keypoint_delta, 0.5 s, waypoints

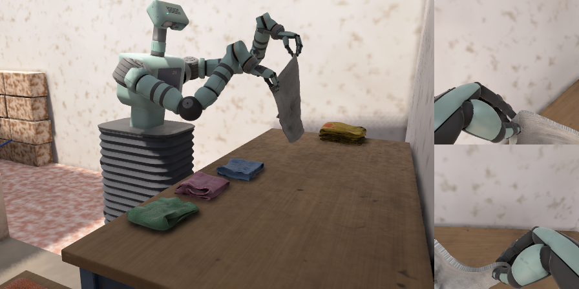R 226 124 1362, 50 82 28, 54 -4 -84, 2, tips 13 29 105, 17 44 105, 3 43 105. L 318 -10 1482, 23 92 -33, -82 36 44, 3, tips 13 -30 105, 18 -48 105, 3 -44 106. Base. Camera 1214, 0 25 97, 100 -1 0

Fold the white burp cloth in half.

R523481481461521486462520498t500501500i500499500 L517526508481499495474505497t500497499i500501499m500501499 B500500500
